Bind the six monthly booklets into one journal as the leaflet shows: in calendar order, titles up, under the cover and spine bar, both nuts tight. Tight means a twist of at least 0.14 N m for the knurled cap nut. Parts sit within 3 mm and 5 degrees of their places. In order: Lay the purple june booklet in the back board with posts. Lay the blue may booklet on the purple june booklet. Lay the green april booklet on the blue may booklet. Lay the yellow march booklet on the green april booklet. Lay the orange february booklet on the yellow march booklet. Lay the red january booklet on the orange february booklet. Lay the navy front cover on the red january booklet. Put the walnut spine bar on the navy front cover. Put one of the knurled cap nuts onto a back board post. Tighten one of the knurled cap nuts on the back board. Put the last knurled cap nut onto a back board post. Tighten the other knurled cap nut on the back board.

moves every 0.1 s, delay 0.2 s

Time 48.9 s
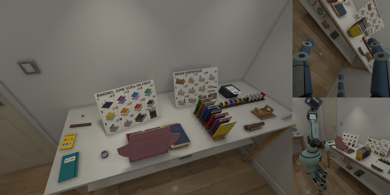C541 R644618254474563573580472553142t500418647i571541647m429541647e596521218 E524540

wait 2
B501498502
B503495504
B504492506
B505490508
B507488511
B508485513
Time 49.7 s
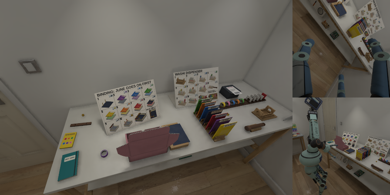C541 R644618254474563573580472553142t500418647i571541647m429541647e595521217 E524540

B509483514
B510481516
B511479517
B512477519
B514476521
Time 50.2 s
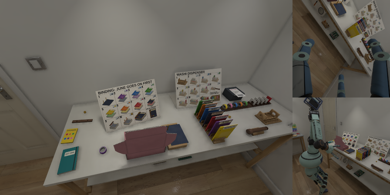C541 R644618254474563573580472553142t500418647i571541647m429541647e595521217 E524540

B515474523
B515472524
B516470525
B517469526
B518468528
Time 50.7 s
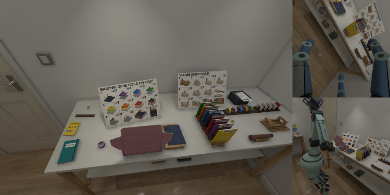C541 R644618254474563573580472553142t500418647i571541647m429541647e594521217 E524540

B519466529
B520464530
B521463531
B521463532
B521463532
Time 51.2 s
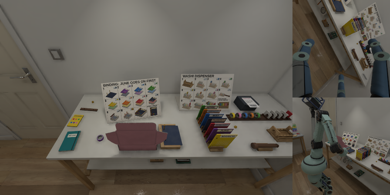C541 R644618254474563573580471553142t500418647i571541647m429541647e594521217 E524540

B522462533
B522461534
B522461533
B522460533
B521461533
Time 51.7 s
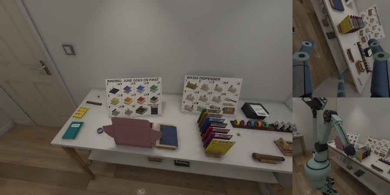C541 R644618254474563573580472553142t500418647i571541647m429541647e593521217 E524540

B522461534
B522462533
B522461533
B521462532
B521463532
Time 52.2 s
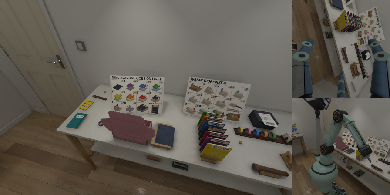C541 R644618254474563573580472553142t500418647i571541647m429541647e596521218 E524540

B520464531
B519465530
B519466529
B519467528
B517469527
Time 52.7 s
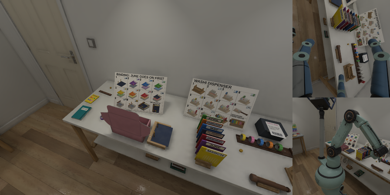C541 R644618254474563573580472553142t500418647i571541647m429541647e594521217 E524540

B516470525
B515472523
B515473523
B514475522
B512477519
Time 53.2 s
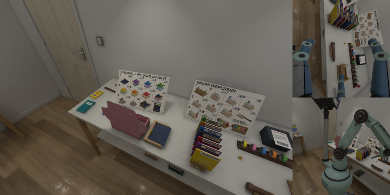C541 R644618254474563573580472553142t500418647i571541647m429541647e594521217 E524540

B511479518
B510482516
B509484514
B508485512
B507487510
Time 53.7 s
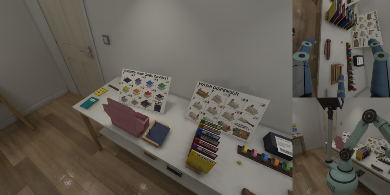C541 R644618254474563573580472553142t500418647i571541647m429541647e595521217 E524540

B505490508
B504493506
B503495504
B501497503
hold
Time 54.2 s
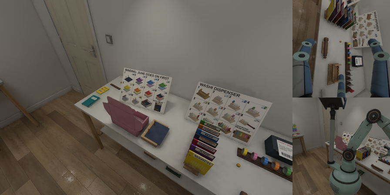C541 R644618254474563573580472553142t500418647i571541647m429541647e595521218 E524540

hold
hold
hold
hold
hold
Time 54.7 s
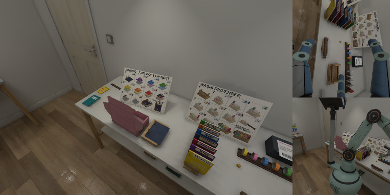C541 R644618254474563573580472553142t500418647i571541647m429541647e596521218 E524540

hold
E498501
E481512
E453531
E425549
E413557
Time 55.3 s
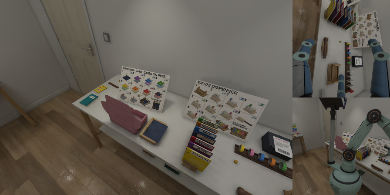C542 R643617260471563572578472556142t500418647i571541647m429541647e596520222 E522542

E425549
E453531
hold
hold
hold
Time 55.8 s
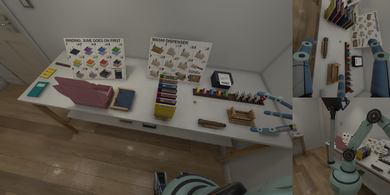C555 R623613309448563557553472580142t500418647i571541647m429541647e593516256 E501555

hold
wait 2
R504506494495501498500t500508500i493496500m507496500
R508513487489501495500t500512500i490494500m510494500
R512518482484501492500t500511500i490494500m510494500
R515523479481502490500t500509499i491495499m509495499
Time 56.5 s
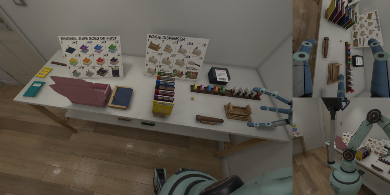C556 R622614311447565554551473582142t500420647i569540647m431540647e592515259 E500556

R518525478480502488500t500506500i491495500m509495500
R520525478480501487500t500505500i490495500m510495500
R523524480481501485500t500505500i490494500m510494500
R525523483482500483500t500507500i490494500m510494500
R527522487484499482500t500508500i490494500m510494500
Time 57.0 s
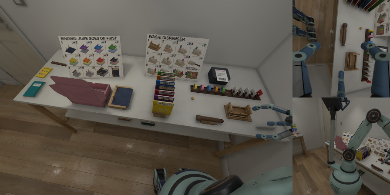C556 R631626299463588530550492586110t500435647i554531647m446531647e591515260 E500556

R530520491486498480500t500508500i490494500m510494500
R532516497489496479500t500508500i490494500m510494500
R532514504492494478500t500508500i490494500m510494500
R531512512495493478500t500509500i489494500m511494500
R529510521498491479500t500511500i489494500m511494500
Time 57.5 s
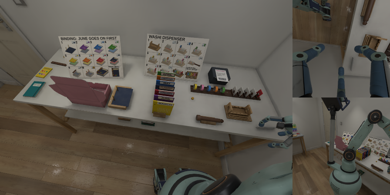C556 R648638292496600504546499589080t500446647i539522647m461522647e592517264 E500556

R525509530501489480500t500512500i489494500m511494500
R520508537504488481500t500512500i489494500m511494500
R513507543507486483500t500512500i490494500m510494500
R505506546508485487500t500513500i495497500m505497500
R497506548510484490500t500513500i496498500m504498500
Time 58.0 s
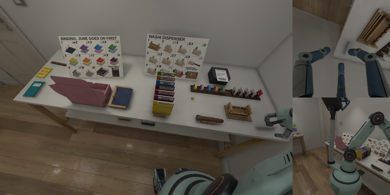C556 R664643305532595505527486595047t500462647i524514647m476514647e593520271 E500556

R490507549511484492500t500504500i497498499m503498499
R484507548511484495500t500507497i488493495m512493495
R479507546511484497500t500504500i499500500m501500500
R472508544511484500500t500509497i492495496m508495496
R467509541511484503500t500514495i487492492m513492492
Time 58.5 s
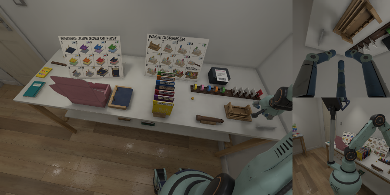C556 R662646332542585532495467594024t500476646i515509646m485509646e593524279 E500556

R463509538510483504500t500500501i504502502m496502502
R459509536509483505500m492505504
R456509532509484507500
R454509528508484508500
R453508523507484509500
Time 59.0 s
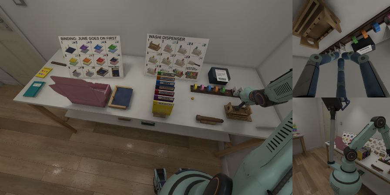C556 R643650355525578557470450581013t500483645i512506645m488506645e592529286 E500556

R450508520507483511500i501501500
R449508515505483512500
R448508511504484512500
R448507506503484513500
R449506502502484514500
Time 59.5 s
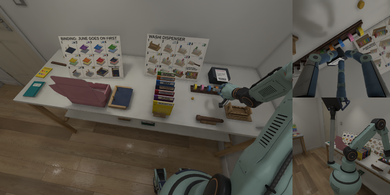C556 R616655367493572569459434564023t500480647i517510647m484510647e592534292 E500556

R450506498501484515500
R449505494500484515500
R451504490499484515500
R453503486497484515500
R456502482496484516500
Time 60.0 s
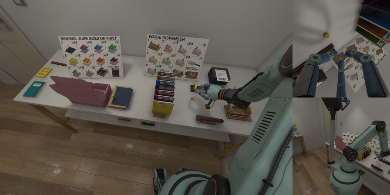C556 R587658367456563564461423550023t500480647i517510647m483510647e591539298 E500556

R460501480495485516500
R463500476494484516500
R466499472493484516500
R472499469491484516500
R479498469490484515500
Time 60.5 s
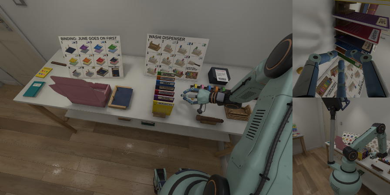C556 R563658357425551542470417547023t500480647i517510647m483510647e590545304 E500556

R487498475492487512500
R493499483494491508500
R497499491497495504500
hold
hold
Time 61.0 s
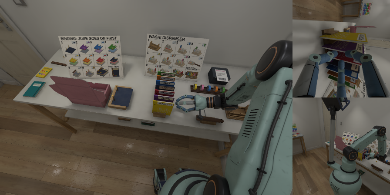C556 R553656342408536515477419554023t500480647i517510647m483510647e592552308 E500556

hold
hold
R492503502
R484505503
R481507503
R482507502
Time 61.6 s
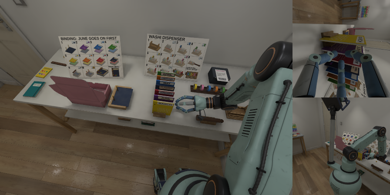C556 R551657341407534513478419554023t500480647i517510647m483510647e591553309 E500556

R486505501
R491503501t500505500i495497500m504497500
R495502501
R498501501t500505500i495497500m505497500
R499501501t500505500i495497500m505497500
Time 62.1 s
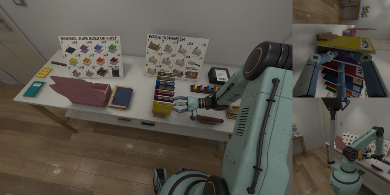C556 R543660342407535513477419554022t500481647i516510647m484510647e587555312 E500556

R499500500t500505500i495497500m505497500
Rt500505500i495497500m501500500
Ri494497499
R500499500t500500499i493497499
Rt500509496i488494493m515491492
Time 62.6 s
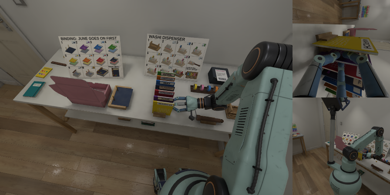C556 R542660343407535513477419554009t500489647i511505648m488507648e586555312 E500556

R500499500t500517490i479488484m525486484
Rt500523485i473485475m532482475
Rt500521486m531483476
Ri473487478
R500499500t500518489i476488481m528485480
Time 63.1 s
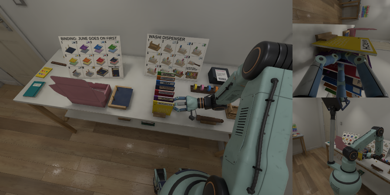C556 R542659343407535513477419554001t500493645i506502646m489506647e586555312 E500556

R500494500t500513493i482491487m522488486
R500487500t500510495i486494491m518490490
R500478500t500507496i489495493m515492492
R500472499t500506497i491497495m513494494
R500466499501499501500t500505498i493497496m511494495
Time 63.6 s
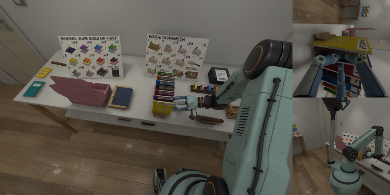C556 R542657343407535514477419554002t500492646i506502646m489506647e586552310 E500556

R500465500t500504498i494498496m510495495
R500467500t500503499i495499497m509495495
R500470500m509496496
R500474500t500502499i495499498m508496496
R500476500i496499498
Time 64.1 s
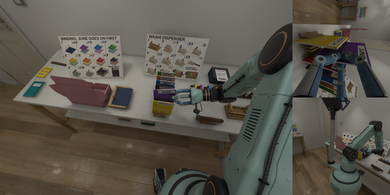C556 R542639342407534513477418553003t500492646i507502646m488506648e582539302 E500556

R500478500m507496496
R500480500500500500500t500502499
R500480500499500495500
R499480500498500490500
R498480500498500485500i496500498
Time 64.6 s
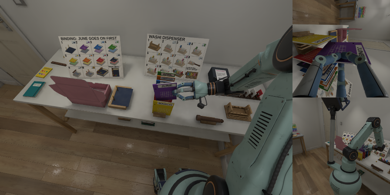C556 R542627342407534513477418553004t500492646i507502646m488507648e579530294 E500556

R498480500497500480500m507496497
R498481499496500478500
R498482500496500478500
R498483500497500478500
R498484500497500478500
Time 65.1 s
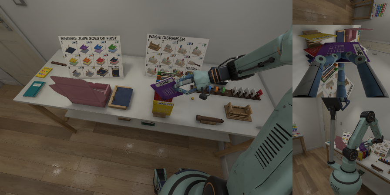C556 R542616342422562511454432557004t500491646i507503646m488506648e568516278 E500556

R498488500497500479500
R499491501497500482500
R499495501498500489500
hold
hold
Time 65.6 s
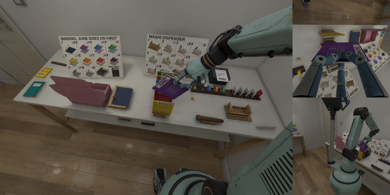C556 R542610343452588507432458560004t500491646i507503646m488506648e560510264 E500556

hold
R501500500501500505500
R501499500502500509500
R502499499502500514500i497499498
R502500499502500518500
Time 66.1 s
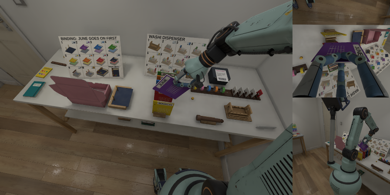C556 R542609343453588507432458560004t500491646i507503646m488506648e560510264 E500556

R502500500503500521500
R502499501503500521500
R502499501503500520500
R502500500504500521500
R502500500504500521500
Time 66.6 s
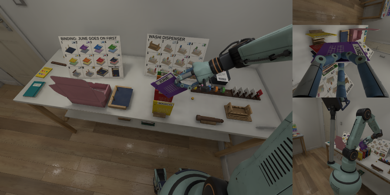C556 R542609342427568510449436558004t500491646i508503646m488506648e565513271 E500556

R502500500503500520500
R501500500502500516500
R500501500502500511500
R500500500501499506500
R500500500
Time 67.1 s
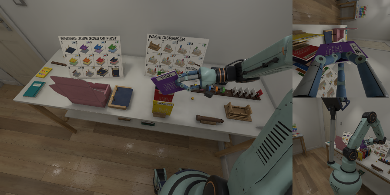C556 R542607343408537514476419554004t500491646i508503646m488506648e574520282 E500556

hold
hold
R500499499t500503499i494498498m511495495
R500496499t500510494i486493491m519490488
R500483500t500518489i477488483m528485479
